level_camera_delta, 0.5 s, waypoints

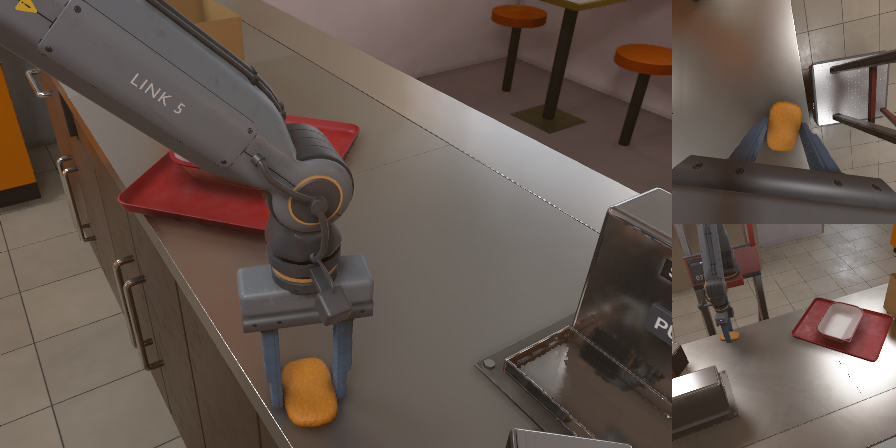R -27 537 464, 0 100 0, -98 0 -19, 60. Camera 550, 0 56 83, 100 -1 0

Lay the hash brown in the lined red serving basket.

R500500500500500500494
